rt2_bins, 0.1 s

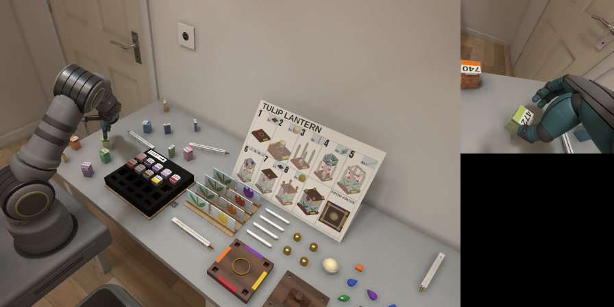R 438 294 870, -16 13 -98, 64 77 0, 41, tips 13 12 104, 18 66 105, 3 66 105. Base. Camera -56 -651 1627, 61 45 -65, 62 -78 5

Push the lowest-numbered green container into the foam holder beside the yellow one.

0 128 128 125 128 128 128 150 128 129 128 128 127 128 128 127 128 128 128 128
